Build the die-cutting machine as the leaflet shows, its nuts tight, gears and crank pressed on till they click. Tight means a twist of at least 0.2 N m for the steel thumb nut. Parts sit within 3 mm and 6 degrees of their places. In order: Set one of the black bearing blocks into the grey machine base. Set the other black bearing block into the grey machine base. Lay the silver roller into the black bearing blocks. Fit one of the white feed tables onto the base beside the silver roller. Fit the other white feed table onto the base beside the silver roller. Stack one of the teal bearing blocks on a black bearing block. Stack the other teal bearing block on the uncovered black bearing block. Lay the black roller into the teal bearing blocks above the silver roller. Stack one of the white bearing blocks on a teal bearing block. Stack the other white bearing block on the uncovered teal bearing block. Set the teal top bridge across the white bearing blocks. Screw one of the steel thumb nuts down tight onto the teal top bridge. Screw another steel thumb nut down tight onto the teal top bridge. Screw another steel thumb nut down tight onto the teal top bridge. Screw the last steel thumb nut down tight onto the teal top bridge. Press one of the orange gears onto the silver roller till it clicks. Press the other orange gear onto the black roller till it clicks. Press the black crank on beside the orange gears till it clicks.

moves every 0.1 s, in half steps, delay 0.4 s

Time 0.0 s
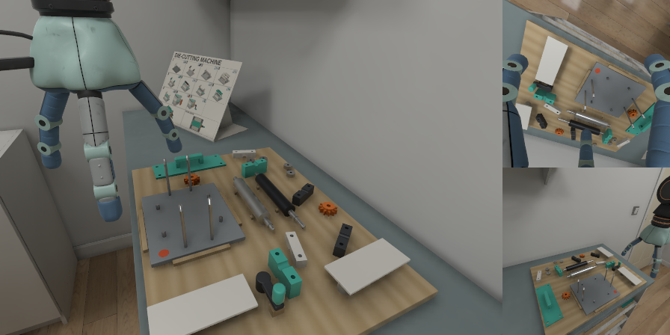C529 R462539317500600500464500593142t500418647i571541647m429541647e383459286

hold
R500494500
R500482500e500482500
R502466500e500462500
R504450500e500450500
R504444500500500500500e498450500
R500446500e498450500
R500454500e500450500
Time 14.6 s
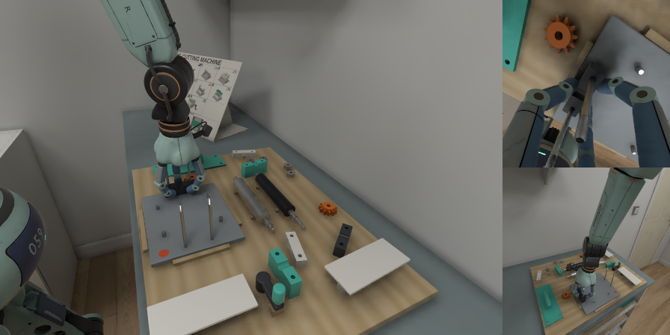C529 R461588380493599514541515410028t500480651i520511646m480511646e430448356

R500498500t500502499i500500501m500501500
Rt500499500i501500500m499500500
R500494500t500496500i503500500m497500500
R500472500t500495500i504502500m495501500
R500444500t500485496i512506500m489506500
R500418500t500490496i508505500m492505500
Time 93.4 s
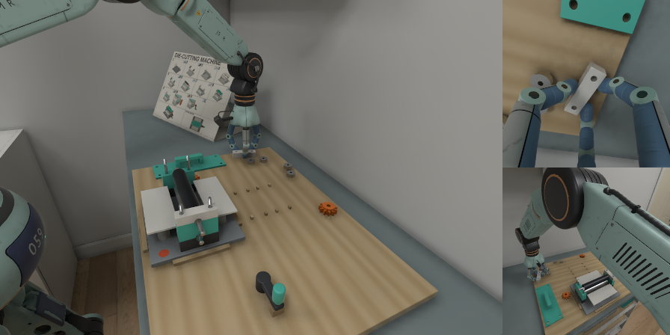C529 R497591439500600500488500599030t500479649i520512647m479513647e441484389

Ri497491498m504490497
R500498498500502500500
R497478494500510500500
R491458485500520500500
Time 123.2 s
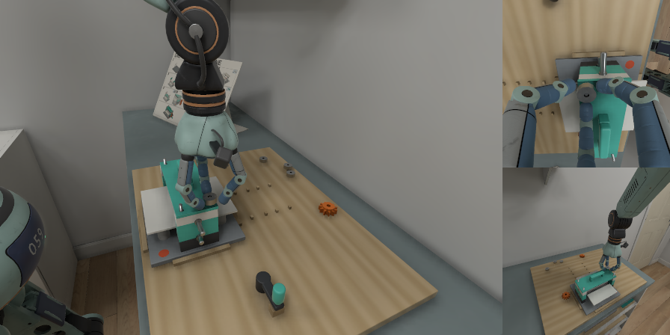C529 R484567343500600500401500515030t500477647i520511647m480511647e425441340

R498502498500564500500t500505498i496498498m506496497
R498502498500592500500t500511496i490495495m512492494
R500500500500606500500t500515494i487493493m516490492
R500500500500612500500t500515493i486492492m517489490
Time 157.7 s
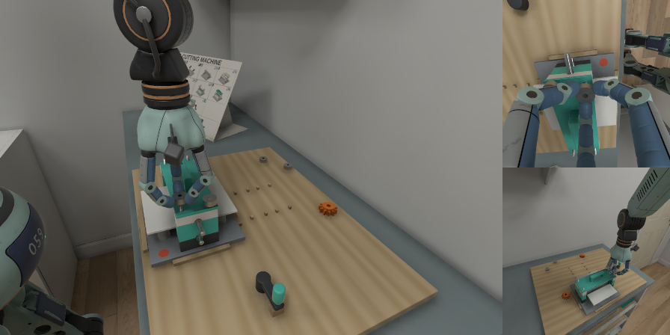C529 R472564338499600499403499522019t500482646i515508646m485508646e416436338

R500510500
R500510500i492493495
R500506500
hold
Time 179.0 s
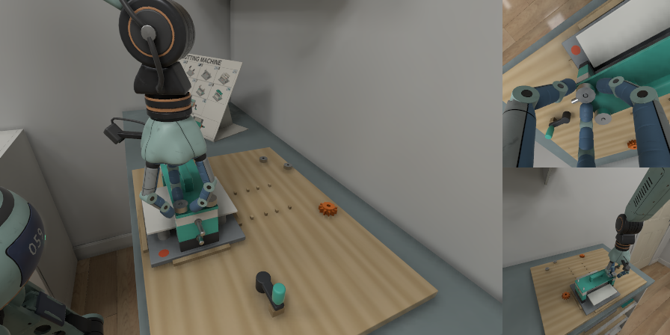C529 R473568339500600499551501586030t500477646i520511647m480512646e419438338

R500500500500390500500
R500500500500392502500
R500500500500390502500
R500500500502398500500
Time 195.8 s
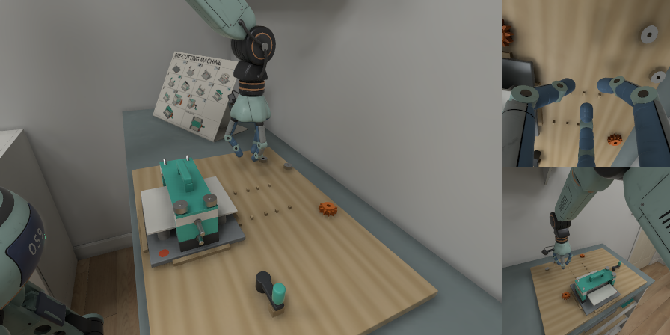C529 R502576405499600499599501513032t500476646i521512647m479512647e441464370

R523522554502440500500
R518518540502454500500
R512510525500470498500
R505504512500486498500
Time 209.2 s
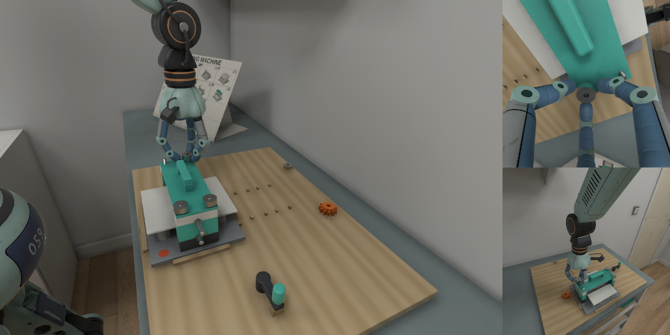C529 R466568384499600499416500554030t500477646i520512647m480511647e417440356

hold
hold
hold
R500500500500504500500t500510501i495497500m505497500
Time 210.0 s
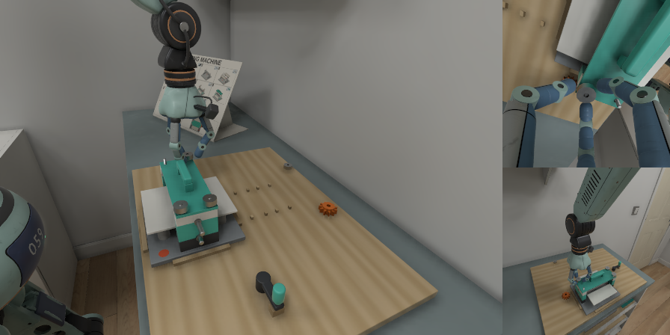C529 R466568384499600499405499467030t500477646i520512647m480511647e417440356

R498500498500594500500t500513495i489494494m510494494
R500502500500606500500t500518492i483492490m516491490
R500502500498610500500t500518491i482490489m518490489
R498500500498610500500i482490489
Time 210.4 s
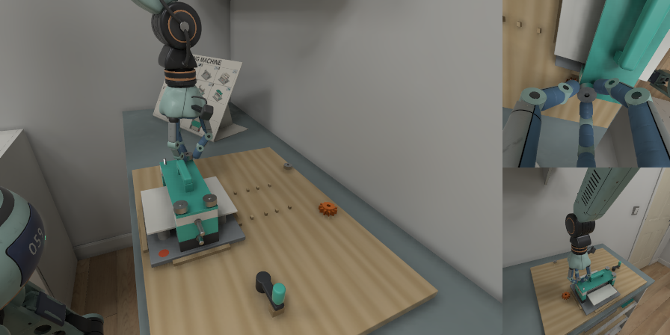C529 R466568384499600499401499487021t500482647i517509648m484509648e417440356

R498500500500610498500
R498500500500608498500
R498500502500610500500
R498500502500610500500
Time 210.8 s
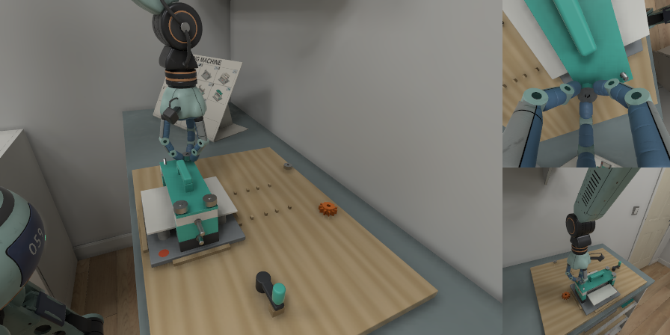C529 R466568383499600499421500561018t500484647i515509647m485508646e417440356

R498498502500612500500
R500500502498610500500
R500500502498610500500
R500498502500610498500
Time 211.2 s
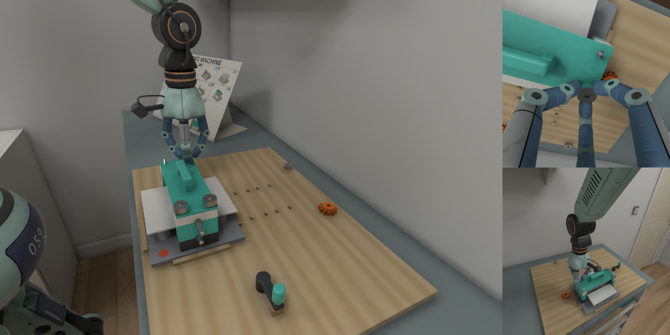C529 R466568383499600499490501600018t500484647i515509647m485508646e417440356

R500500502500610498500
R500500502500612498500
R502498502500610498500
R502500502500610498500
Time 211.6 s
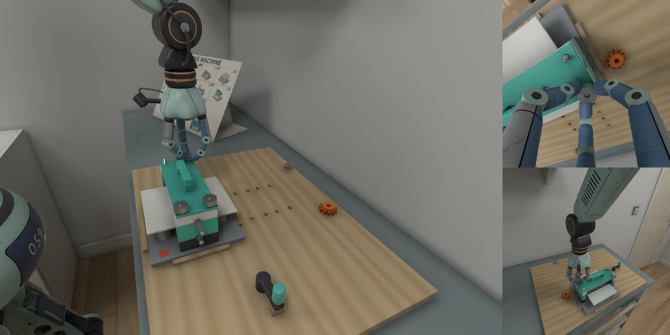C529 R466568383499600499566502575018t500484647i515509646m485508646e417440356

R502500502500610500500
R502500502500610500500i483489490m517491490
R502500500498608498500
R502498500498610498500
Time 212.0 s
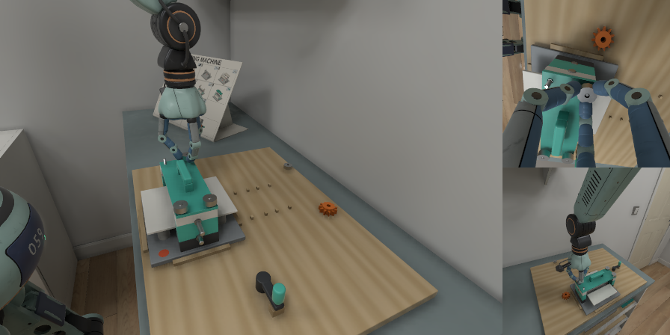C529 R466568383499600499599501513018t500484647i515509646m485508646e417440356

R502500500500610498500
R502500500500610498500
R502498498500610500500
R502500498498610500500
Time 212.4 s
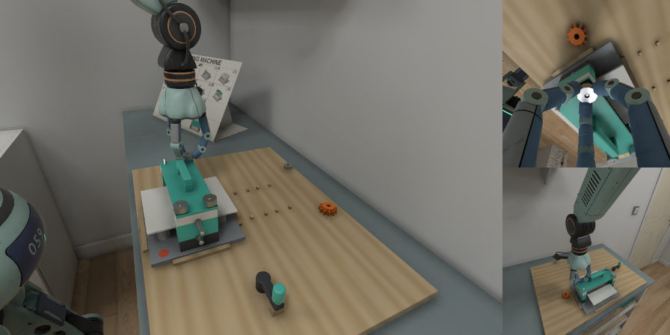C529 R466568384499600499570500429018t500484647i515509647m485508646e417440356

R500500498498610500500
R500500498498608498500
R500500498498600498500
R500498498500564500500
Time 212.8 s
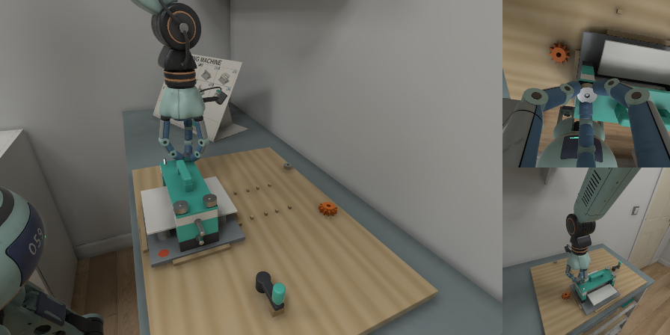C529 R466568384499600499495499400018t500484647i515509647m485508646e417440356

R500500498500524500500
hold
hold
R498498498500496500500t500512494i487491492m513493493
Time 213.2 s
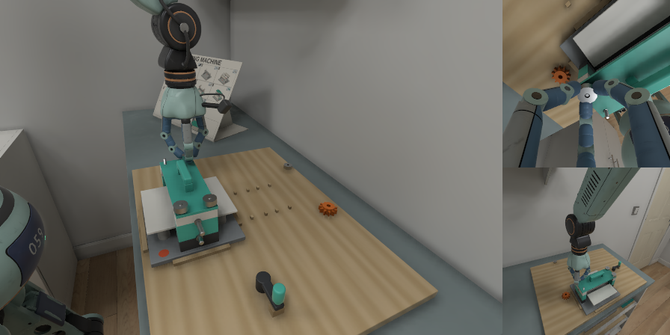C529 R466568384499600499429499430018t500484647i515509647m485508646e417440356

R498498498500490500500t500504498i495497498m505498498
R500500498500480502500t500499500i501501500m499501500
R500500498500466502500t500497500i503502500m497502500
R500500500500436500500t500496500i505502500m496503500
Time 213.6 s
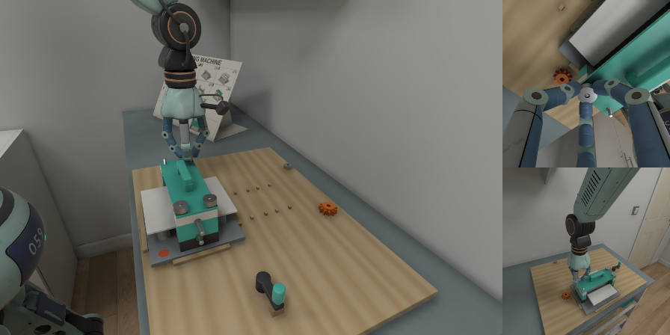C529 R466568384500600499425499434018t500484647i515509647m485508646e417440356

R498500500500406500500t500493499i506503500m495504500
R500500500500392500500t500495499i503501500
R500500500500392502500m499501500
R500500500500390502500
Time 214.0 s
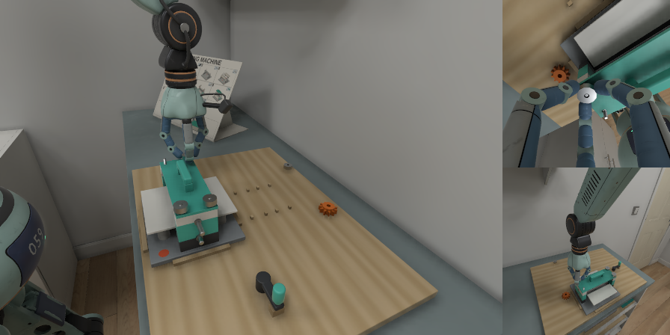C529 R466568384499600499440499420023t500481648i517510647m482509647e417440356

R500500500502390502500t500501500i499500500
R500500500502390500500m501500500
R500500500502388500500
R500500500500388502500
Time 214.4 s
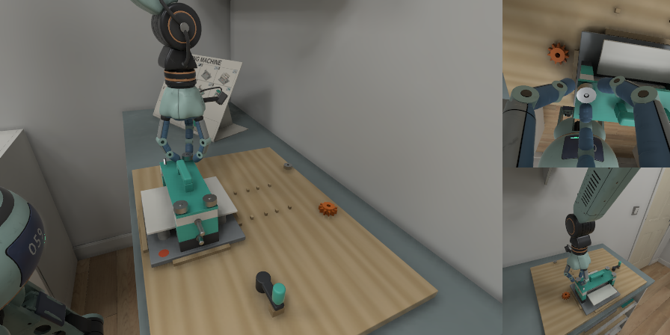C529 R466568384499600499515499401033t500476646i521512647m478512647e417440356

R500500500500392502500
R500500500502390500500
R500500500502390500500
R500500500500390500500
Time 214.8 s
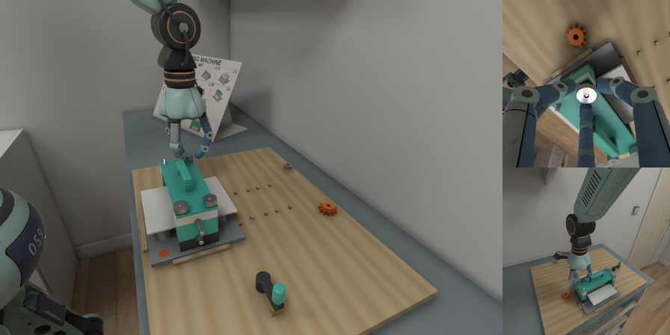C529 R466568384499600499583500444031t500477646i520512647m479512647e417440356

R500500500500390502500
R500500500500390502500
R500500500500390500500
R500500500500390500500
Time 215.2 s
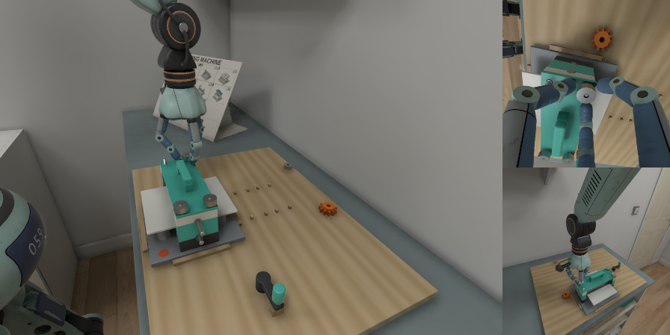C529 R466568384499600499598501522031t500477646i520512647m479512647e417440356

R500500500500390502500
R500500500500390502500
R500500500502390500500
R500500500502388500500
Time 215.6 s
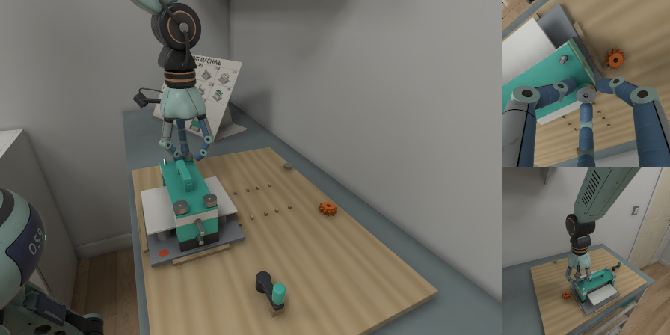C529 R466568384500600499550501586031t500477646i520512647m479512647e417440356

R500500500500390500500
R500500500500390502500
R500500500500388502500
R500500500500392500500
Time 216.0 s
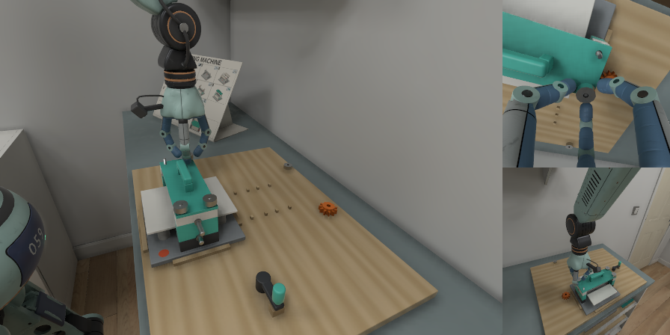C529 R466568384499600499471500596031t500477646i520512647m480512647e417440356

R500500500500392500500
R500500500502390500500
R500500500502398502500
R500500500500434500500
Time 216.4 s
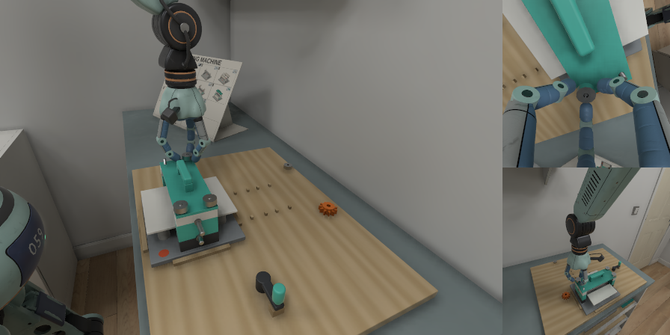C529 R466568384499600499410500544031t500477646i520512647m480512647e417440356

hold
hold
hold
R500500500500504500500t500510500i491494500m509495500
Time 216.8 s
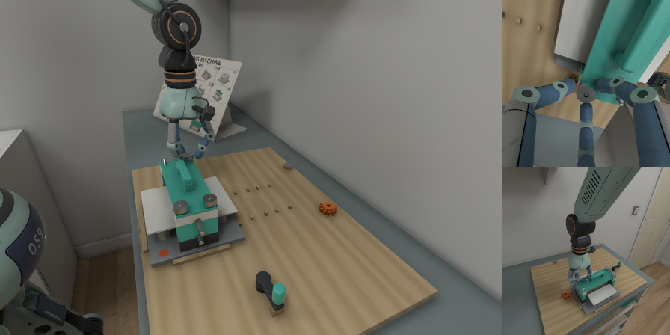C529 R466568384499600499403499476031t500477646i520512647m480512647e417440356

R500500500500508500500t500504499i495497498m505497498
R500500500500518500500t500504500i496498500m504498500
R500500500500532500500t500502499i497498499m502499499
R500500500500564500500t500508497i491495496m508495496
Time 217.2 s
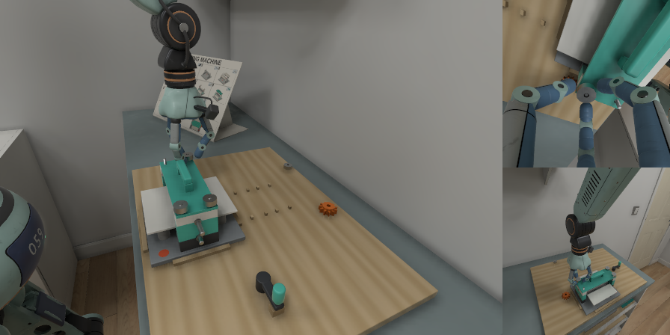C529 R466568384500600499406499466031t500477647i520512647m480512647e417440356

R500500500500594500500t500512495i485491492m514491493
R500500500500608500500
R500498500498608500500t500513494i484492491m514490492
R500498500498610500500t500514493i483491490m515489491
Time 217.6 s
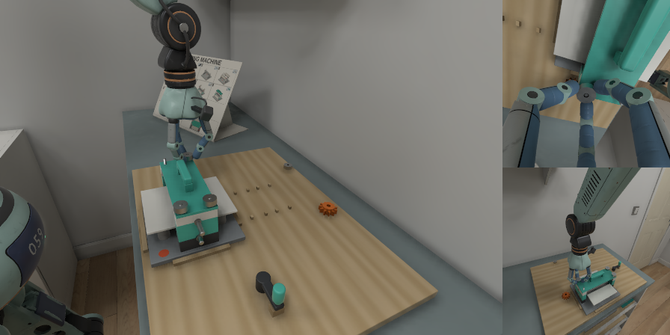C529 R466568384499600499401499485021t500482647i517509647m484510647e417440356

R500500500500612498500i482490490m515488490
R500498500500612498500i483490490
R500498500498610500500t500514493
R500500500498610500500
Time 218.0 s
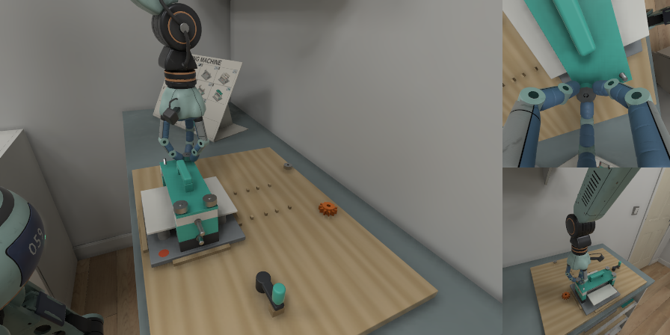C529 R466568384499600499420500560018t500483646i515509646m486509646e417440356

R500498500500610500500
R500498500500612498500
R500498500500610498500
R498498500500610500500
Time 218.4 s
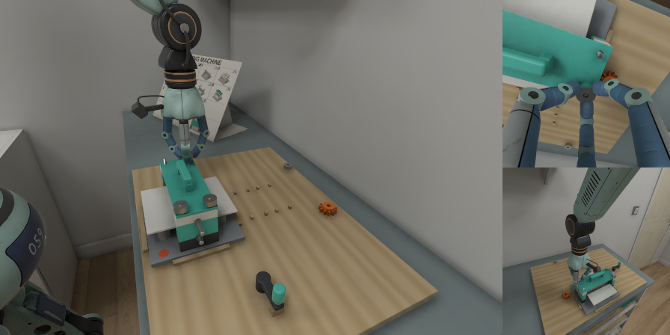C529 R466568384499600499489501599018t500483646i515509646m486509646e417440356

R500498500500612500500
R500498500498610500500i484490491m515487491
R498498500498610498500
R498498500500610498500
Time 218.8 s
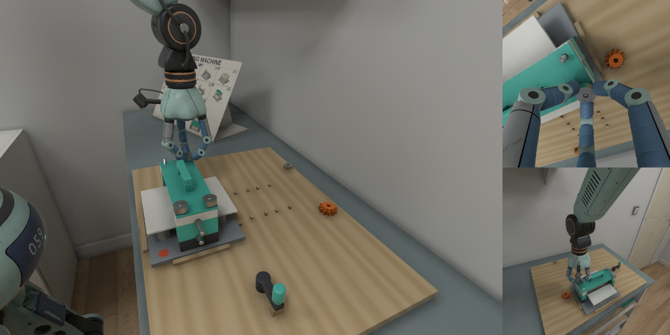C529 R466568384499600499566501575018t500483646i514509646m486509646e417440356

R498498500500612498500
R500500500500610500500
R500500502500610500500
R500498502500610500500
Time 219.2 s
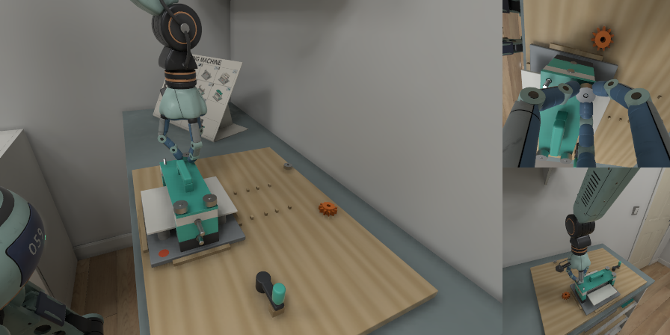C529 R466568384499600499600501503018t500483646i514509646m485509646e417440356

R498498500500612498500
R500498500498612498500
R500500502498608500500i485489491m515487490
R500500502500608500500
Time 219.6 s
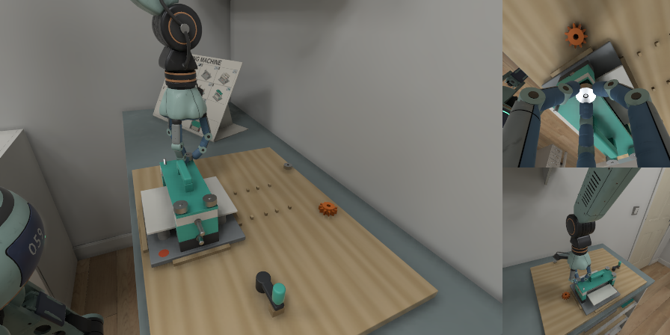C529 R466568383499600499571500429018t500483646i514509646m485509646e418440356

R500498502500610498500
R500498502498610498500
R500498502498604498500
R500498502500566500500
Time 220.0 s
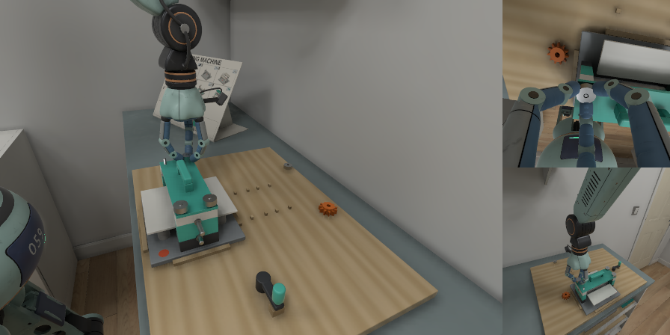C529 R466568383499600499496499400018t500483646i514509646m485509646e418440356

R500498500500524500500
hold
Rt500512495i487490493m512488492
Rt500510495i490492494m510490493
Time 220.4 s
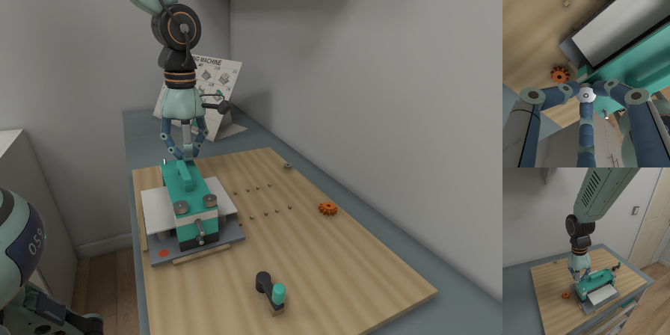C529 R466568383499600499428499431018t500483646i515509646m486509646e417440356

Rt500511495
R502498502
hold
Rt500512495i489491494m511489493
Rt500513494i487490493m513488492
Rt500514493i485489491m514487490
Rt500515493i484488490m515486490
Rt500508497i492494496m508493496
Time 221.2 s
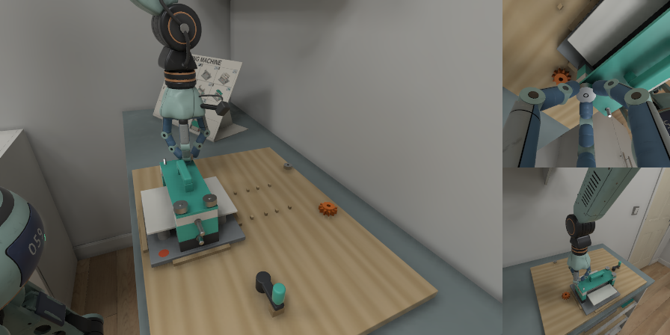C529 R466568383499600499425498434018t500483646i515509647m485508646e417440356

R502498502500496500500t500499500i501500500m500500501
R502498502500486500500t500498500i502501500m498501500
R500498500502476500500t500496500i504502500m496502500
R500498500502454500500t500495500i504501500m496502499
R500500500500420500500t500497500
R500502500500396500500t500498500i502501500
R500500500500390502500
R500500500500390502500
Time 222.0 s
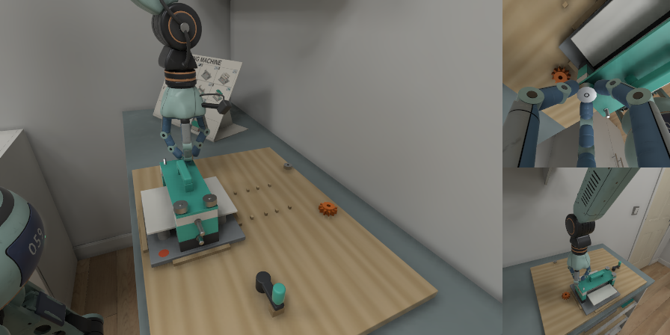C529 R466568384499600499432499427024t500480647i517511647m483510647e417440356

R500500500502390500500
R500500500502390500500
R500500500500390502500
R500500500500390502500
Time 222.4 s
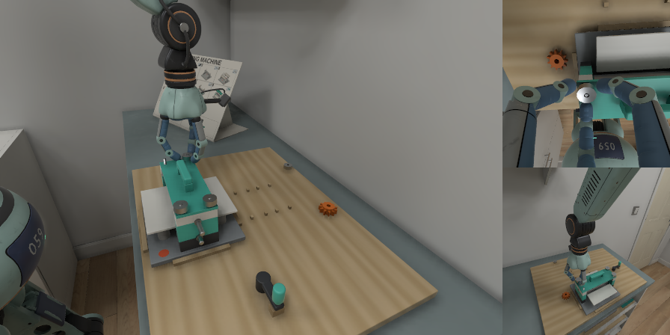C529 R466568384499600499494499400030t500477647i520512647m480512646e417440356

R500500500502390502500
R500500500502390500500
R500500500500390500500
R500500500500390500500
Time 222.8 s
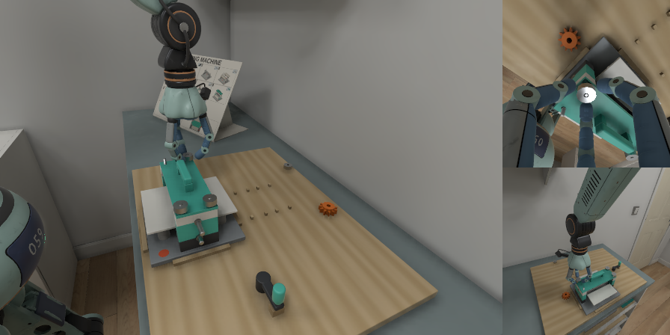C529 R466568384499600499561500421030t500477647i520512647m480512646e417440356

R500500500500390502500
R500500500500390502500
R500500500500388502500
R500500500502390500500
